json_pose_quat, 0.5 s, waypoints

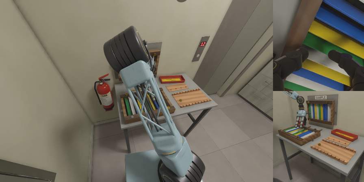R 680 -6 120, 0 0 -100, -86 -51 0, 38, tips 0 -32 176, 30 124 157, 0 29 178, -30 125 157. Base. Camera 21 192 796, 71 -10 -70, -15 -99 0
{"arm": {"position": [0.680, -0.006, 0.120], "rotation": [0.001, -0.867, 0.497, -0.001], "gripper": 0.038, "thumb": [0.000, -0.032, 0.176], "index": [0.030, 0.124, 0.157], "middle": [0.000, 0.029, 0.178], "ring": [-0.030, 0.125, 0.157]}, "base": [0.000, 0.000, 0.000]}

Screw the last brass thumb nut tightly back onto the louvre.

{"arm": {"position": [0.645, -0.185, 0.120], "rotation": [-0.001, -0.980, 0.198, -0.002], "thumb": [0.000, -0.033, 0.176], "middle": [0.000, 0.030, 0.178]}}
